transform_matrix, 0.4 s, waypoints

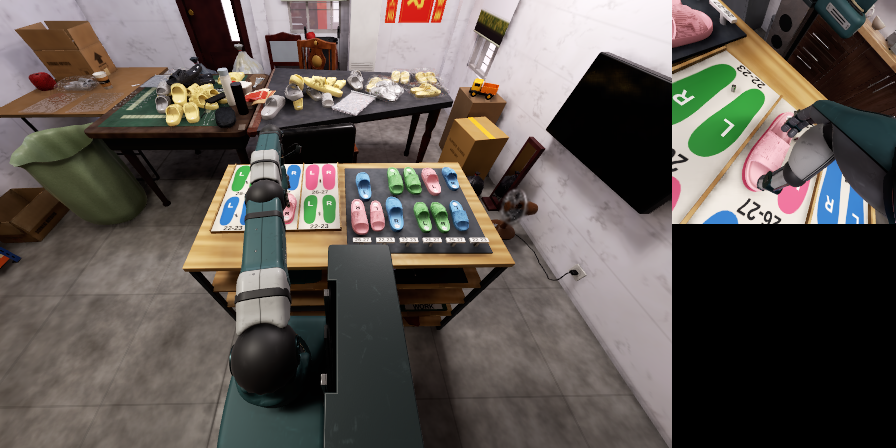R 137 -620 72, -6 -22 -97, -2 98 -22, 76, tips 15 0 124, 21 91 125, 4 91 125. Base. Head -90 50. Camera -60 96 746, 0 -64 -77, -100 0 0
matrix: -0.998 -0.023 -0.064 0.137 -0.008 0.975 -0.221 -0.620 0.067 -0.219 -0.973 0.072; gripper: 0.076; thumb: 0.015 0.000 0.124; index: 0.021 0.091 0.125; middle: 0.004 0.091 0.125
base: 0.000 0.000 0.000
head: -1.570 0.872

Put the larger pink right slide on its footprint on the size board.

matrix: -0.996 -0.027 -0.085 0.126 -0.022 0.998 -0.061 -0.569 0.086 -0.059 -0.995 0.105; gripper: 0.077; thumb: 0.015 0.001 0.124; index: 0.020 0.093 0.125; middle: 0.004 0.093 0.125
base: 0.000 0.000 -0.001
